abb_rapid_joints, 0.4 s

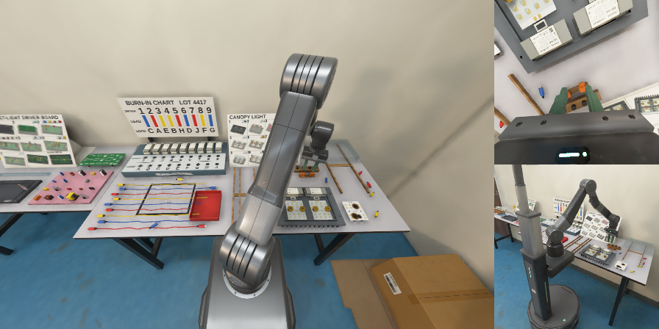R joints 29 46 81 0 53 -10, 491 -317 100, 0 0 -100, 33 94 0, 35. Torso joints 465. Base. Head 0 45. Camera -87 -2 709, 71 0 -71, 0 -100 0
MoveAbsJ [29.2,45.8,81.2,-0.2,53.1,-9.9], vmax, fine, tool0;
g_MoveTo 34.6;
Set_torso [465.0];
Set_base [0.0,0.0,0.0];
Set_head [-0.1,44.9];

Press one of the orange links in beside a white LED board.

MoveAbsJ [27.3,49.8,77.8,0.2,52.1,-29.1], vmax, fine, tool0;
Set_base [0.0,0.2,0.0];
